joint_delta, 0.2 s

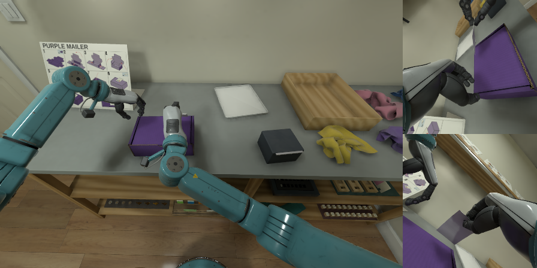R joints 36 -7 -61 86 -65 -63 74, 566 90 981, 85 2 -53, 53 2 85, 0, tips 16 42 123, 20 53 125, 4 53 125. L joints 59 36 -35 74 71 -71 -46, 622 259 929, 17 5 -98, -51 86 -5, 30, tips 15 -25 124, 21 -69 125, 4 -70 125. Torso joints 299. Base. Head 0 49. Camera 150 0 1352, 66 0 -75, 0 -100 0

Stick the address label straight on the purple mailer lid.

R577448445381529463567501t501507498i500495498m500497498 L499500500499500501499500t500499500i500501500m500501500 T501
